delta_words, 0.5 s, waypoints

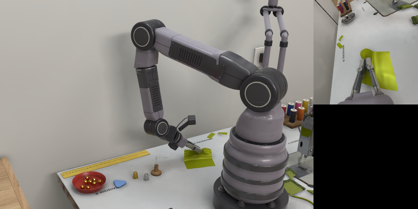R 149 601 1134, 70 58 41, 42 12 -90, 2. Camera 1400, 1 36 93, 100 -2 0

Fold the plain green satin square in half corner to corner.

R left 7 up 4 away 20 tipaway 3 cw 7 tipleft 2 open 3
